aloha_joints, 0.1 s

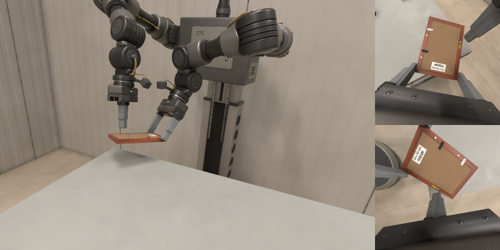R joints 108 7 -127 90 -46 7 -114, 596 -65 918, 19 13 -97, 93 30 23, 0. L joints 91 6 -109 112 -74 -44 165, 538 32 896, 61 -13 -78, -44 -88 -20, 99. Torso joints 729. Camera 1044 426 1161, -82 -46 -34, -51 85 8
[1.592, 0.110, -1.906, 1.947, -1.290, -0.771, 2.873, 0.90, 1.879, 0.119, -2.223, 1.566, -0.800, 0.129, -1.984, 0.00, 0.729]

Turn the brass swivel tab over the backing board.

[1.592, 0.110, -1.907, 1.949, -1.291, -0.774, 2.876, 0.81, 1.873, 0.117, -2.225, 1.563, -0.798, 0.125, -1.984, 0.00, 0.729]
